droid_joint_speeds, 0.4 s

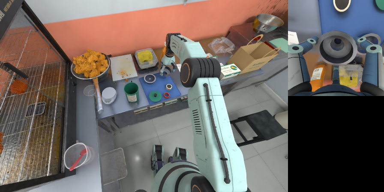R joints -11 58 43 -2 68 -79, 647 126 91, -1 0 -100, 0 100 0, 92, tips 0 -57 147, 45 27 147, -45 27 147. Torso joints 198. Camera 42 219 723, 49 6 -87, 13 -99 0

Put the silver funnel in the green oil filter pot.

[-0.12, -0.39, 0.34, -0.02, 0.05, 0.12, 0.45, 0.000, -0.015, 0.001, 0.020, 0.008, 0.003, -0.019, 0.007, 0.001, 0.000]
